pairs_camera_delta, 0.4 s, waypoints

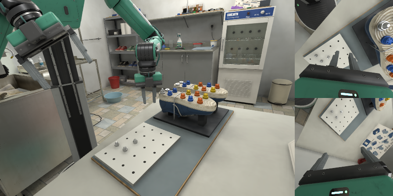R -198 -65 389, 52 82 23, 83 -55 10, 110. L 9 10 702, 6 92 39, 99 -11 9, 32. Base. Camera 439, -7 -92 -38

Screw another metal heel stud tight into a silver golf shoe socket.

R: position x=+0 y=+0 z=+0 | L: position x=-46 y=+101 z=-50 rotation rx=-2.2 ry=-24.1 rz=-10.1 | base forward=+0 left=+0 turn_left=+0.0
